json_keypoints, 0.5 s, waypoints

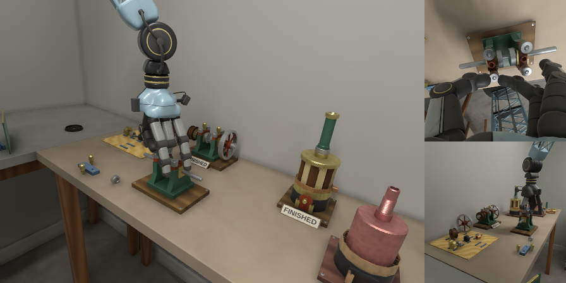R 561 -111 977, -1 -2 -100, -42 -91 2, 12, tips 0 -20 158, 30 95 176, 0 15 160, -30 95 177. Base. Camera 68 -464 1253, 87 35 -36, 40 -91 9
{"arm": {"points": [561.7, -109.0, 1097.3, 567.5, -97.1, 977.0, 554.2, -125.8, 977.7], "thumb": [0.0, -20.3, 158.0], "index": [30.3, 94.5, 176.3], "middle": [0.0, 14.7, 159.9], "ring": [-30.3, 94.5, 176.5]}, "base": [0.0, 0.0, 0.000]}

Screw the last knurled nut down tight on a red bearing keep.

{"arm": {"points": [551.8, -111.5, 1096.0, 570.3, -110.1, 977.0, 550.4, -111.6, 975.6], "thumb": [0.0, -15.9, 156.5], "index": [30.3, 94.6, 176.2], "middle": [0.0, 7.8, 156.2], "ring": [-30.3, 95.1, 176.0]}, "base": [0.1, 0.0, 0.000]}
